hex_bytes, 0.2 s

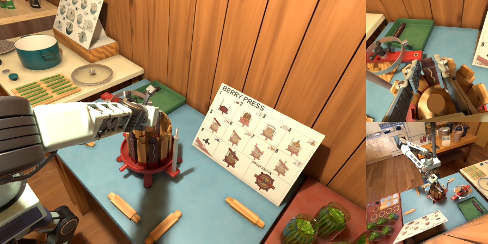R -66 578 701, 19 59 79, 97 -1 -23, 29. Base. Camera 787, 5 66 75, 100 -7 0

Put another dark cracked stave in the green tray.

800800800800800800EDC800800800
